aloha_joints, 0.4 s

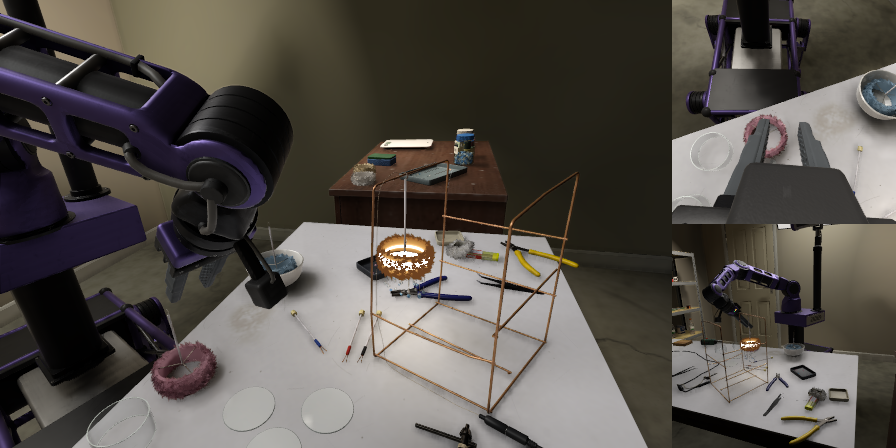R joints 27 67 59 76 -30 102 -140, 457 70 146, -68 8 -73, 10 99 1, 30. Torso joints 79. Camera 835 -99 365, -60 71 -38, 78 62 -7
[0.464, 1.175, 1.037, 1.324, -0.520, 1.774, -2.440, 0.37, 0.079]

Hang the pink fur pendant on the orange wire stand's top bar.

[0.528, 1.198, 1.031, 1.395, -0.570, 1.730, -2.466, 0.26, 0.080]
